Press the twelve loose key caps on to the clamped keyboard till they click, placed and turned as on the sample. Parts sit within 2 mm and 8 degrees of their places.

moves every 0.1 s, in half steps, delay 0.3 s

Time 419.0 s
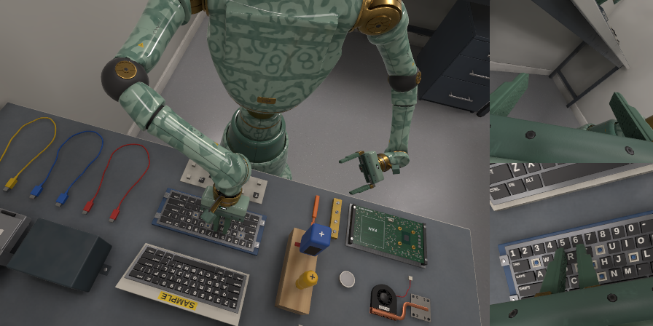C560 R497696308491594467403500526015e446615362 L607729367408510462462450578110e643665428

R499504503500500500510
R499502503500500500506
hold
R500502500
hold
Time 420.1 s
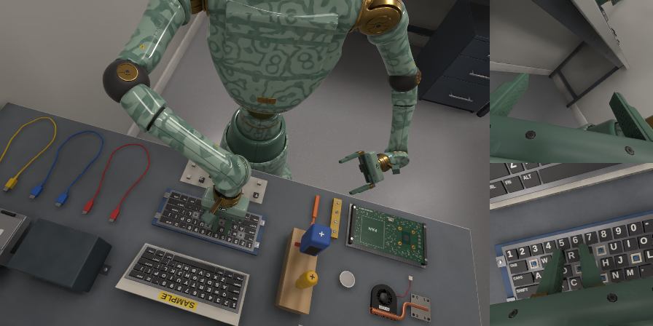C560 R497697308491594467403500526021e446616362 L607729367408510462462450578110e643665428

R500498500500500500479
hold
hold
hold
R498500501
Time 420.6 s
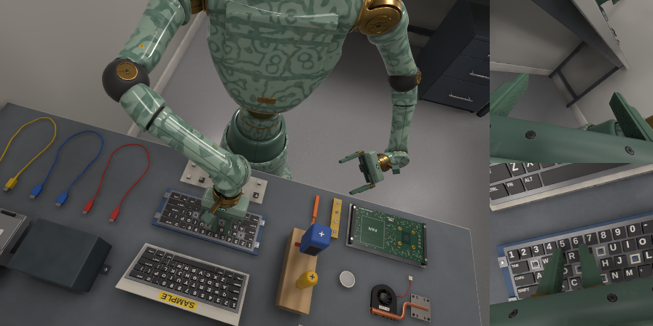C560 R497696308491594467403500526001e446615362 L607729367408510462462450578110e643665428

R498508501
R500514500
R501518502
R501520502
hold
R500518500
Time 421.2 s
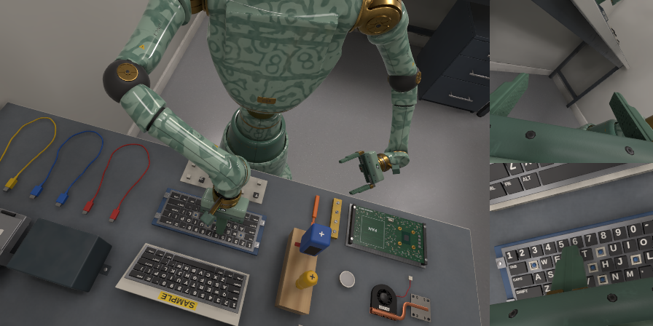C560 R497698308491594467404500526000e446616362 L607729367408510462462450578110e643665428

hold
hold
R500500500
R503484505
R523474523
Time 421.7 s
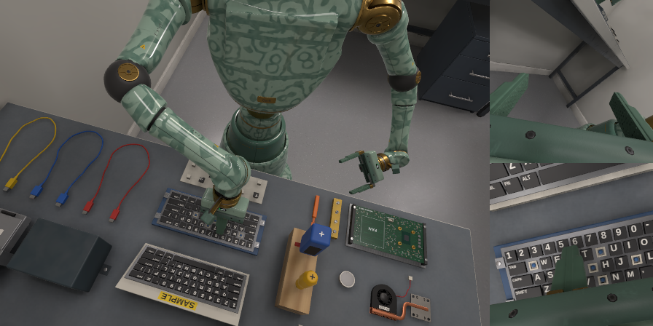C560 R497698308490594466404500526000e446617362 L607729367408510462462450578110e643665428

R542472546499498498526e510474493
R562482565499496498500
R570492574500496500500
R576498579500496500500
R574502576500496500500
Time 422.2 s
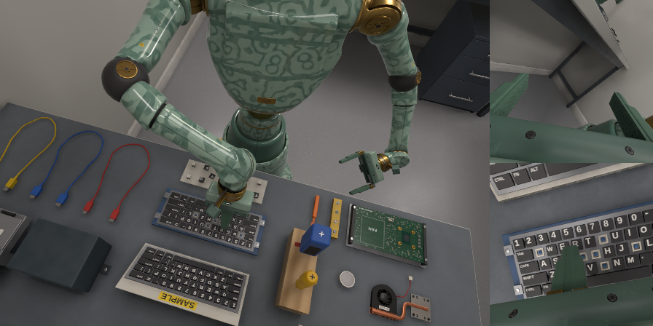C560 R503693314491594466403500525024e448612361 L607729367408510462462450578110e643665428

R562510565500496500500
R544516545501496502500
R523512523
R508504509
hold
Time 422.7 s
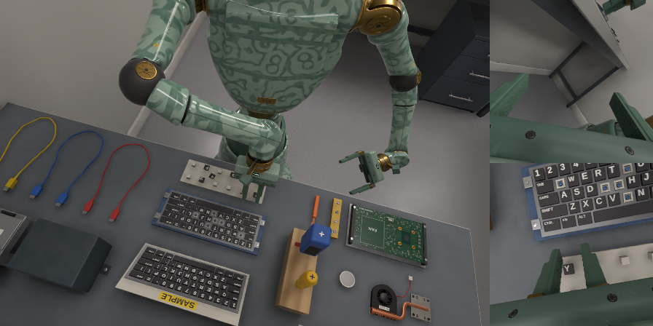C560 R520694333492593465402500522026e459613359 L607729367408510462462450578110e643665428

hold
hold
hold
R497500499
hold
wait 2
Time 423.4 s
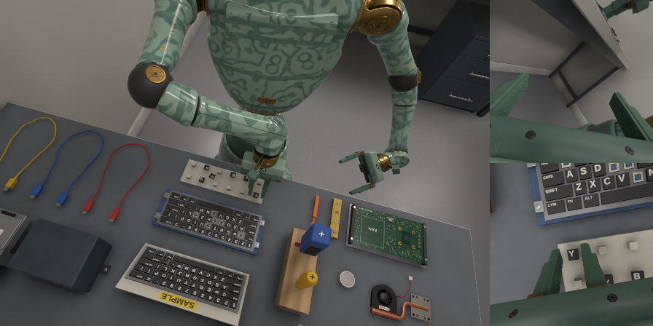C560 R522695335492594466402500521026e460614359 L607729367408510462462450578110e643665428

R500510500499506498500
R499518498499510498500
R500516500500508500500
R500506500
hold
R498500501
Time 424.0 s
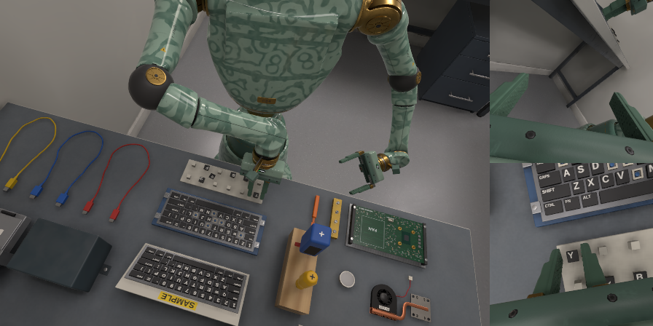C560 R522698334491594466403500525026e460616359 L607729367408510462462450578110e643665428

R498500501500500500474
hold
hold
hold
R493492497
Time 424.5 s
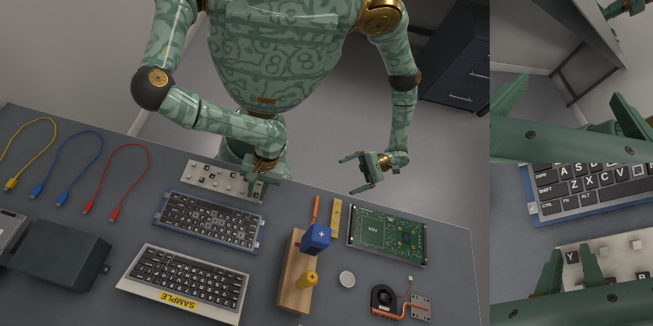C560 R522698334491594466403500526015e460616359 L607729367408510462462450578110e643665428

R482478488
R459472474
R437474458
R420484447
R415488443
R415496443
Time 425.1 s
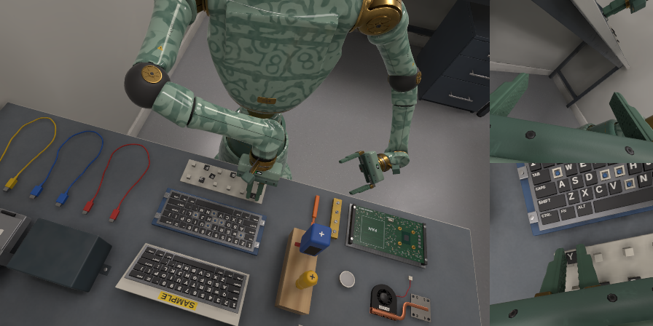C560 R516694331491594466403500526015e453613360 L607729367408510462462450578110e643665428

R414500442
R424510450
R440516460
R463516476
R483508489
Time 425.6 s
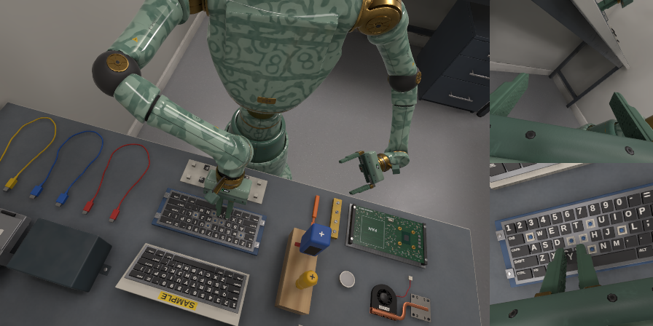C560 R494693315491594466403500526015e439612365 L607729367408510462462450578110e643665428

hold
hold
hold
hold
hold
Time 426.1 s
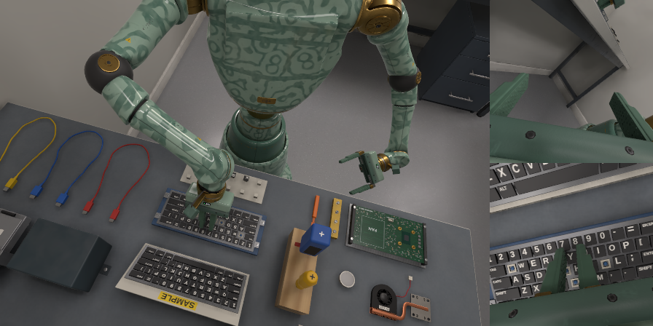C560 R488696311491594466403500526015e437614366 L607729367408510462462450578110e643665428

R501498502
hold
hold
R501500502
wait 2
R500508500
R500514500500502500500
R500512500
R500504500500500500510
R500500500500500500506
R498502501
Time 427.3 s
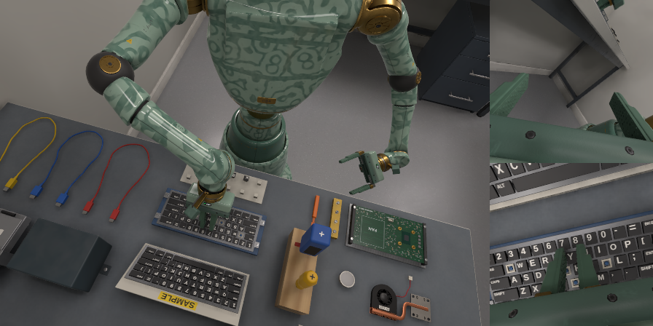C560 R488698311491594466404500527015e438615366 L607729367408510462462450578110e643665428

hold
R500500500
R500496500
R500492500
R500490500
R499494498
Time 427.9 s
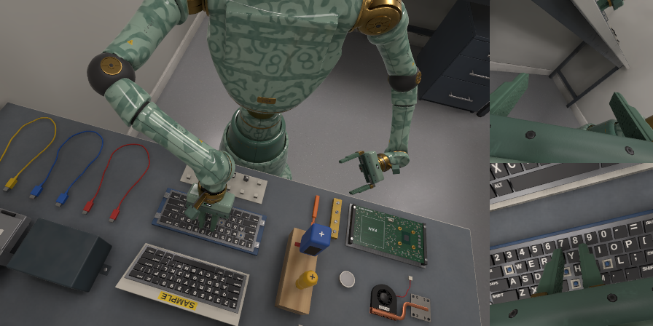C560 R488698311491594466404500527021e438615365 L607729367408510462462450578110e643665428

hold
hold
hold
R501498502500500500479
hold
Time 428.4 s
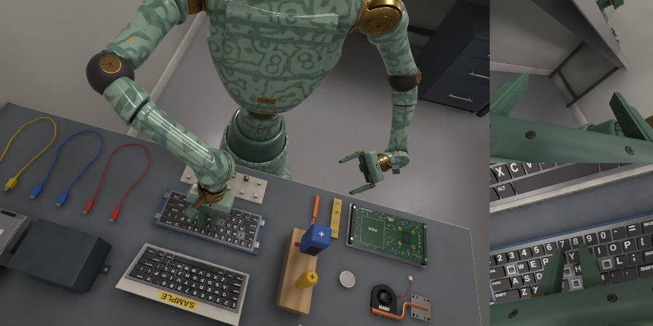C560 R488696310491594466404500527021e438614366 L607729367408510462462450578110e643665428

hold
hold
R498504501
R498510501
R498516501
R500518500
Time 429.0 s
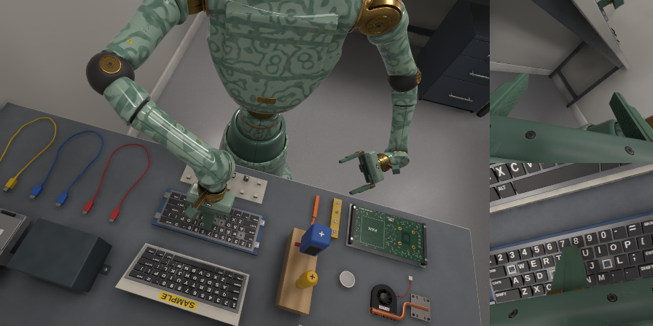C560 R488696311491594466404500527000e438614365 L607729367408510462462450578110e643665428

R500518500
hold
hold
R500500500e502492499
R499484506
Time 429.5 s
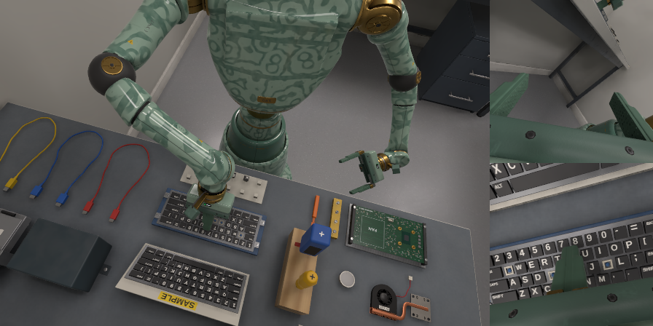C560 R488698311491593466404500527000e438615366 L607729367408510462462450578110e643665428

R495474529506500498500
R490474562514500496526
R485484586522500493500
R482492600528500491500
R481500610532500491500
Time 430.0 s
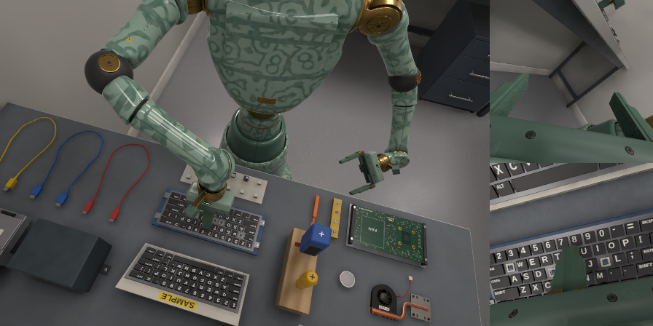C560 R487695315491595469404500527000e435611367 L607729367408510462462450578110e643665428

R484506611532500491500
R488512594526500492500
R491516570520500494500
R495512539512500497500e489504509
R498504516506500498500e498496501
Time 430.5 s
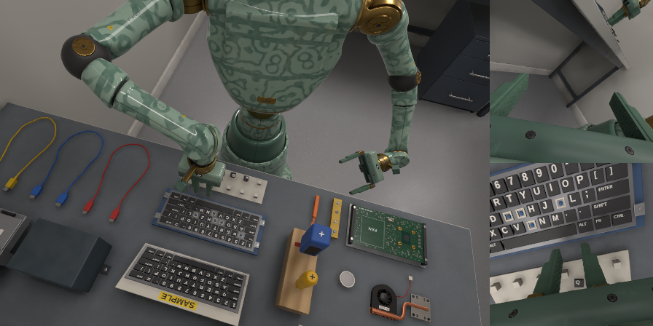C560 R483694340498600492404500527026e423611375 L607729367408510462462450578110e643665428

hold
hold
hold
hold
R500500500
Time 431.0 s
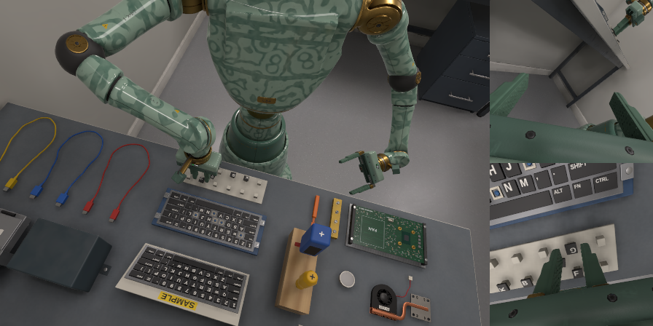C560 R482696347500600500404500527026e421611376 L607729367408510462462450578110e643665428

R499500498
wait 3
R499510503
R499518503
R501516502
R500508500500500500474
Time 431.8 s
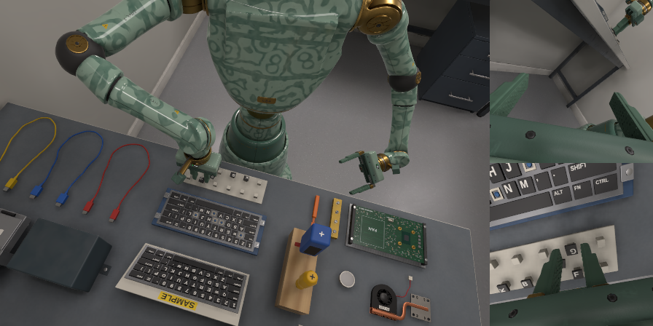C560 R482696347500600500404500527026e421612376 L607729367408510462462450578110e643665428

R500502500
hold
hold
R500498500500496500500
R502490496500476500500
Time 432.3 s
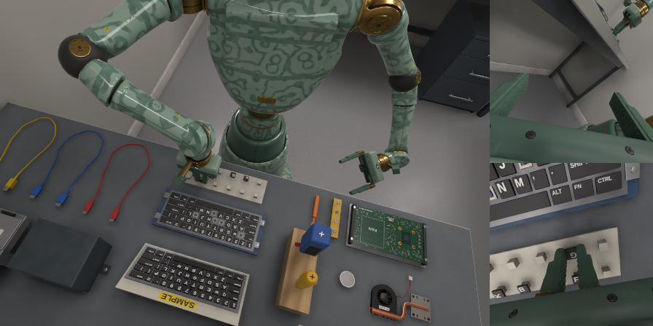C560 R482699347500600500404500527015e422613376 L607729367408510462462450578110e643665428

R505482489500452500500
R509480477500424500500
R512482468501404502500
R514486462499394503500
R512488461498392501500
R514490462500392500500
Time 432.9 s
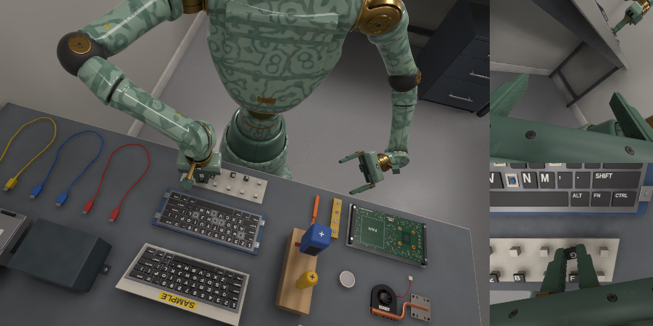C560 R483696344501600500401501486015e425608373 L607729367408510462462450578110e643665428

R514490462500390500500
R514494462500392500500
R514496462498392501500
R514498462498392501500
R514500462499392503500
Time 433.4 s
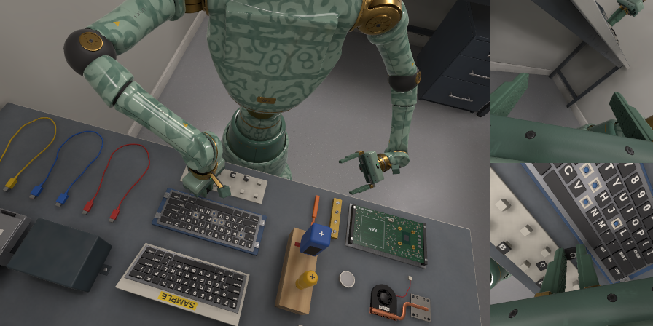C560 R487693334500600500456500410015e433603368 L607729367408510462462450578110e643665428

R514500462501392502500
R514502462500392500500
R514504462500392500500
R512508463498394501500
R510512472498412501500
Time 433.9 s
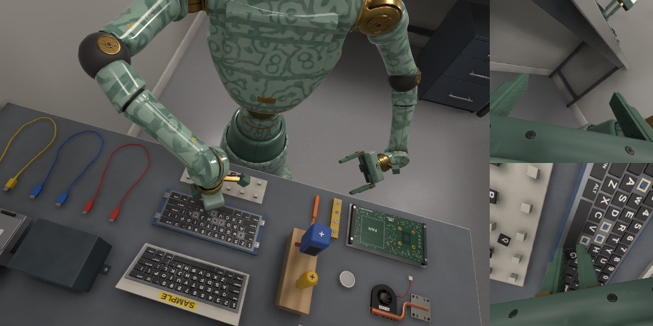C560 R491693324500600501549500413015e442602363 L607729367408510462462450578110e643665428

R507514478498432501500
R504508488500462500500
R499502496500486500500
hold
hold
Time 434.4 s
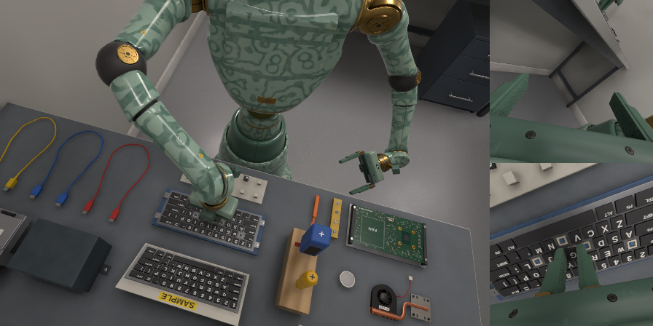C560 R493696316500600500596500472015e448605361 L607729367408510462462450578110e643665428

hold
R500508500
R498514501
R499514503
R501506502500500500510
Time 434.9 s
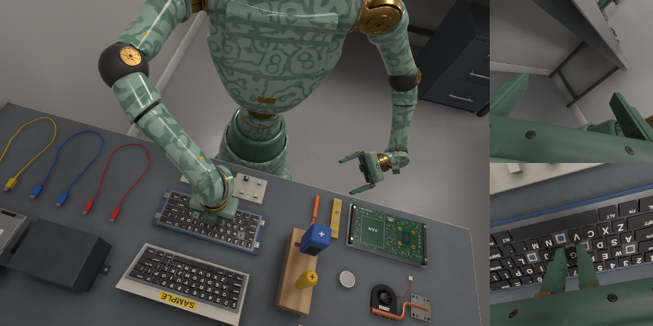C560 R493697316500600500596500474015e448605361 L607729367408510462462450578110e643665428

R500500500500500500506
hold
hold
hold
R500496500
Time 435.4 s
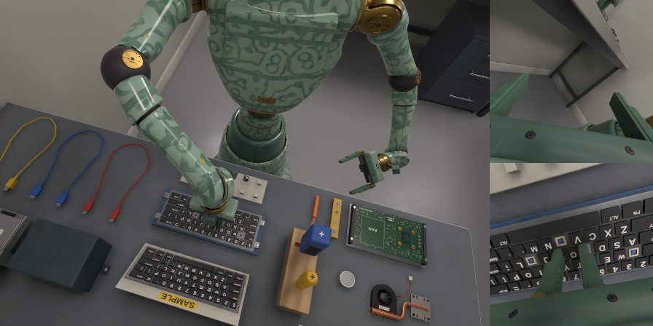C560 R493699316500600500596500473021e449607361 L607729367408510462462450578110e643665428

R500492500
R500490500
hold
R500498500
R500500500500500500479
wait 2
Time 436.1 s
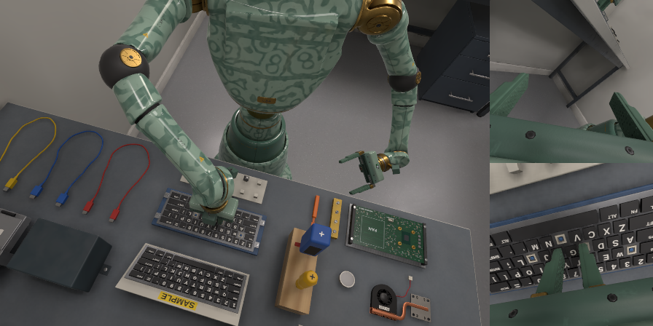C560 R493697316500600500596500474021e448606361 L607729367408510462462450578110e643665428

hold
hold
R500506500
R500514500
R498518501
R500518500
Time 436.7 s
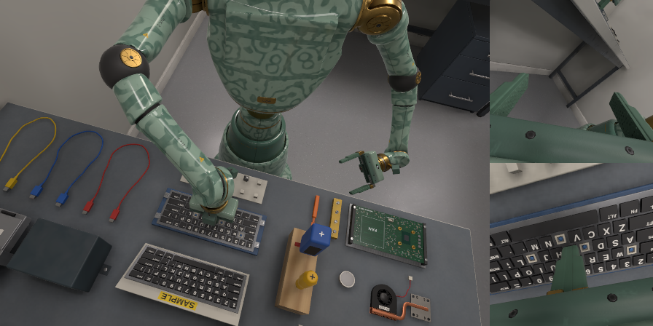C560 R493698316500600500596500474000e449606361 L607729367408510462462450578110e643665428

hold
hold
R498500501
R501484504500504500500
R514474522503524498500
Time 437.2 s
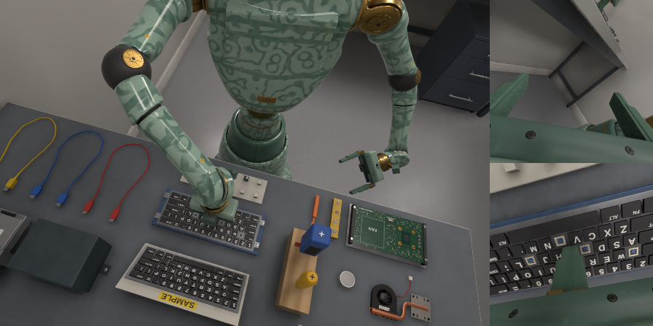C560 R493699316500600500596500473000e449607361 L607729367408510462462450578110e643665428

R531474547508546495526
R546482566513574491500
R553488573517592486500
R557492575517602482500e469506511
R558496577513606480500
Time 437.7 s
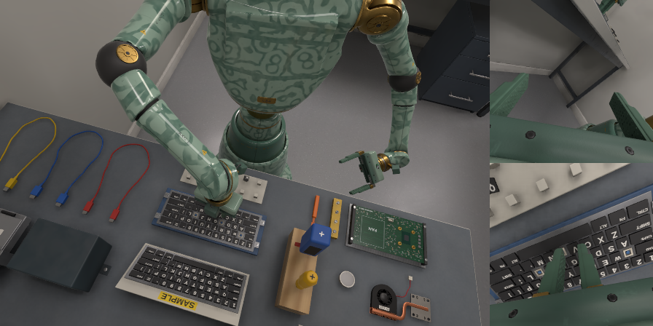C560 R499694324504600505583499445026e446604362 L607729367408510462462450578110e643665428

R555500574509602477500
R552504569505600475500e453538524
R540510557503586479500e459554525
R530512542499566484500e473554520
R517508522499538491500e486532512
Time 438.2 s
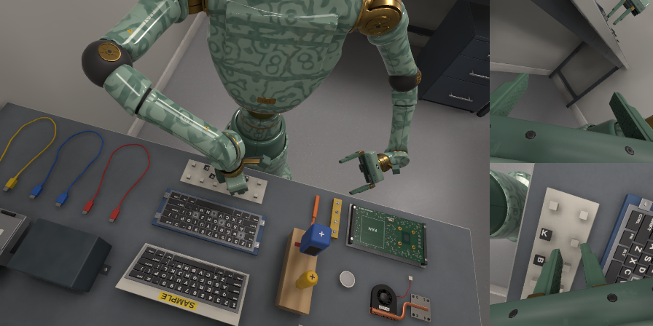C560 R513693343526597501508499400026e437608366 L607729367408510462462450578110e643665429

R508502509499516496500
hold
hold
R498512501
R498520501
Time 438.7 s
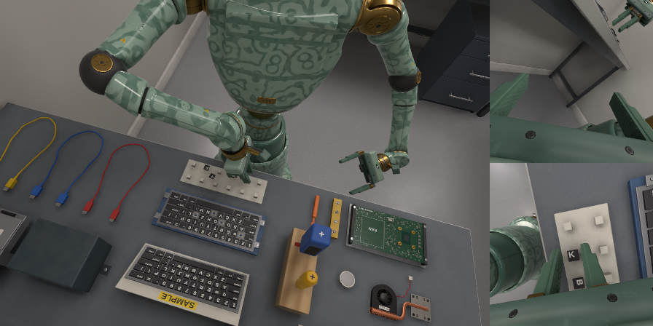C560 R517695349532594492476500403026e433616368 L607729367408510462462450578110e643665428

R500516500
R499506498500500500474
hold
hold
hold
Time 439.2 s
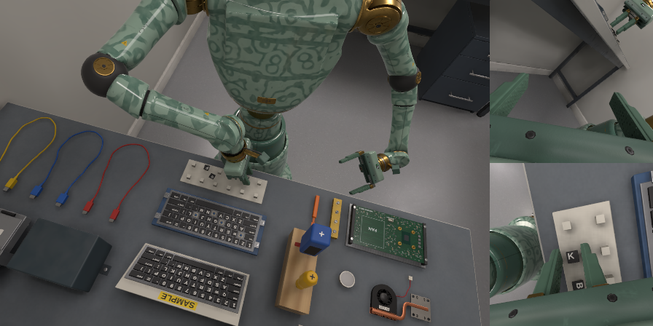C560 R517698349532594492477500403025e433618368 L607729367408510462462450578110e643665428

R499498498500504500500
R488486489500524500500
R470474476500548500500
R441472450500578500500
R418478434499596498500
R407486424499606498500
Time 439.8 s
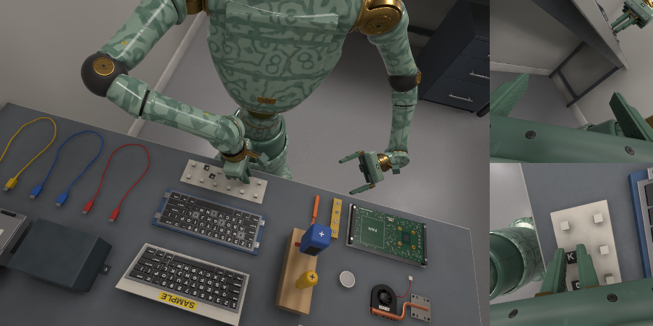C560 R515696348531594489466500406015e431617370 L607729367408510462462450578110e643665428

R405492424500608500500e481502515
R403498425500610500500e494504506
R405504428498606501500e502506499
R422514443498590501500e510512493
R444520458498568501500
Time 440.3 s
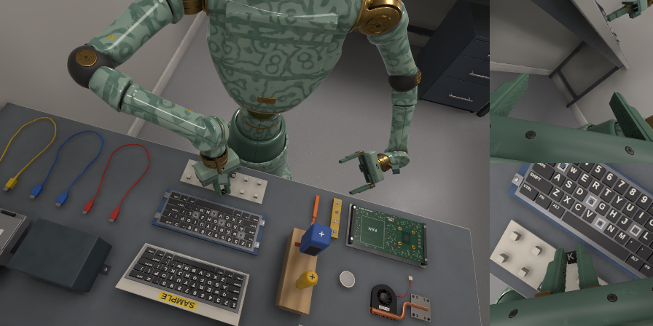C560 R494692330512595470406501467015e424618375 L607729367408510462462450578110e643665428

R471514478498536501500
R490504492
R498500501500502500500
hold
hold
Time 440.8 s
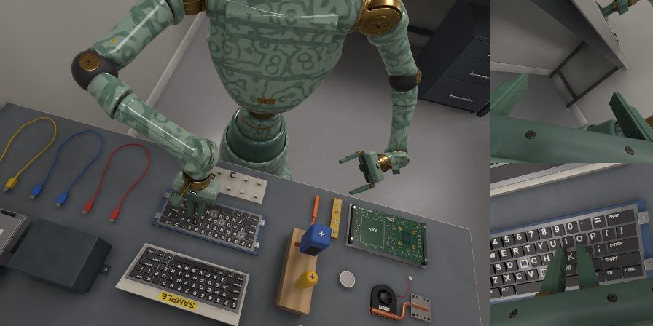C560 R479696318492594468403500525015e426621374 L607729367408510462462450578110e643665429

R500508500
R501514502
R501512502
R501504502500500500510
R500502500500500500506
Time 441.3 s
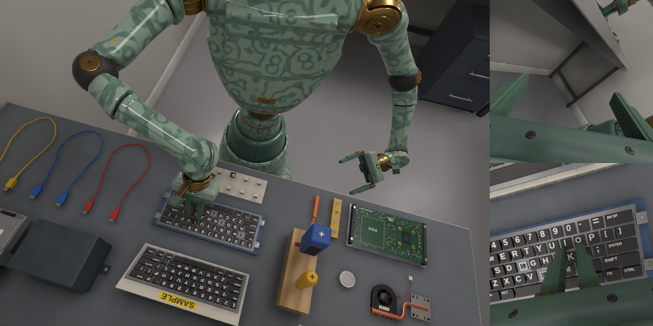C560 R479697318491594468404500526015e426622374 L607729367408510462462450578110e643665429

hold
R498496501
R500492500
R499490498
hold
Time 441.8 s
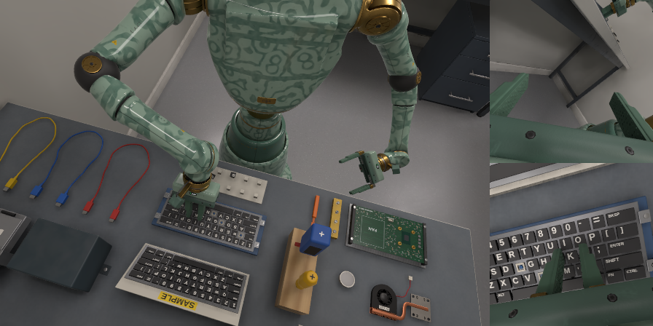C560 R479698318491594468404500526021e426622374 L607729367408510462462450578110e643665429

hold
R500500500500500500479
hold
hold
R500498500
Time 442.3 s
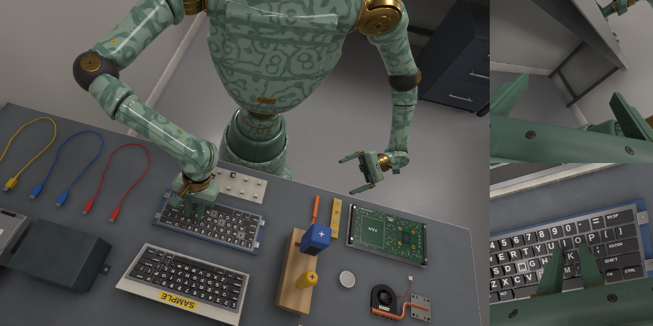C560 R479696318491594468404500526021e426621374 L607729367408510462462450578110e643665429

R500500500
R500506500
R500514500
R500518500
R500520500
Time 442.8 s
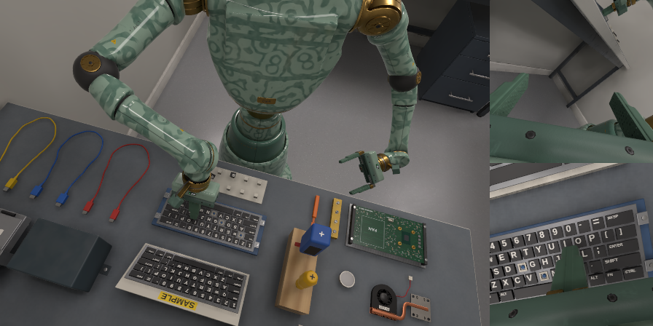C560 R479697318491594468404500526000e426622374 L607729367408510462462450578110e643665429

hold
R500518500
hold
hold
R500500500
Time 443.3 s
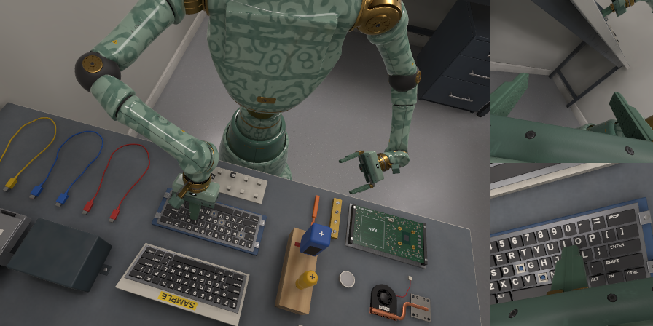C560 R479698318491594468404500526000e427622374 L607729367408510462462450578110e643665428

R502484506
R505474533
R509474566500500500526
R514484594
R516492609502500499500
R518498615
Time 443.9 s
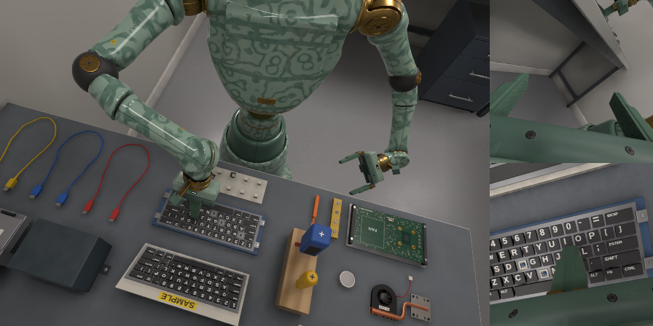C560 R480694322491594468404500526000e424620375 L607729366408510462462450578110e644665429

R517502613e487502513
R515510596e496504505
R509516568e503502498
R505514537503500501500e504500495
hold
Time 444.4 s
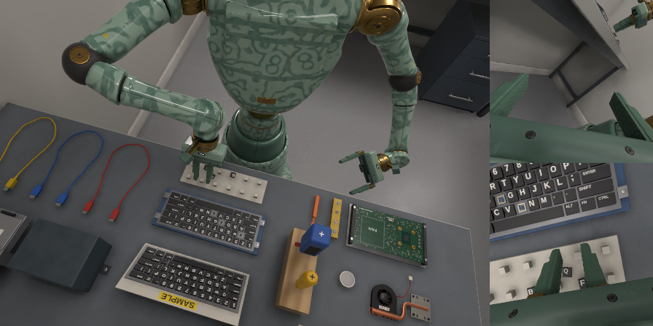C560 R483693350492595468404500526026e419620379 L607729367408510462462450578110e643665428

hold
hold
R501510502e507500496
R501518502e507496493
R500514500e506496494
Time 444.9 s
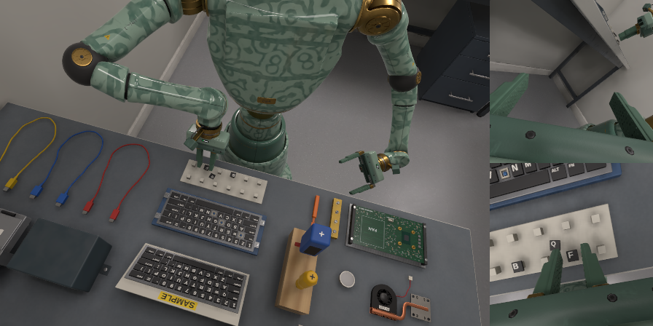C560 R484695356492595469404500526026e420620379 L607729367408510462462450578110e643665429

R500506500e502498496
hold
hold
R500500500500500500474
hold
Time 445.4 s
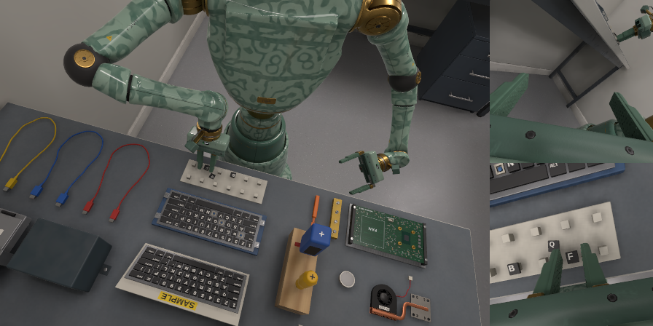C560 R484698356492595469404500526026e421620377 L607729367408510462462450578110e643665429

hold
hold
R501498497
R505486485
R510474467
R520470429
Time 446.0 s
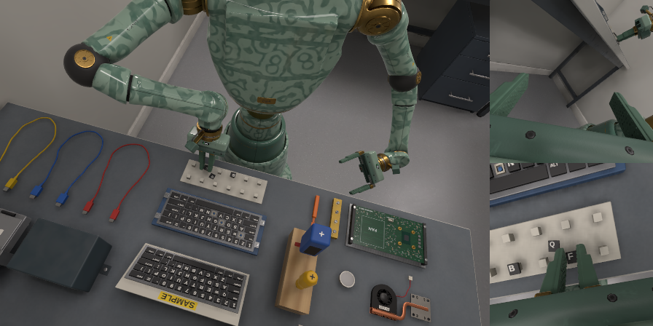C560 R484698356491595469404500526015e421620377 L607729367408510462462450578110e643665429

R528478408
R530486396
R531490394
R530498392
R529504395
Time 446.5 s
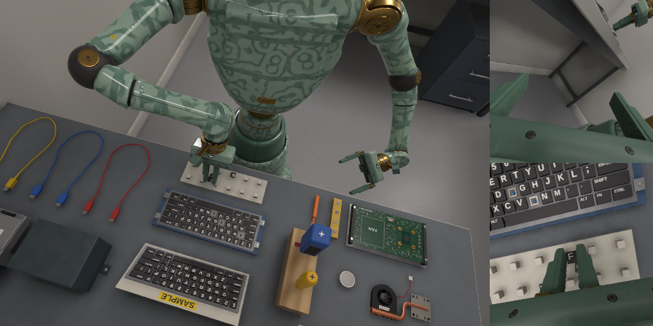C560 R490693338491595470404499526015e428617372 L607729367408510462462450578110e643665429

R525512414
R518518440
R510512467
R502504489
hold
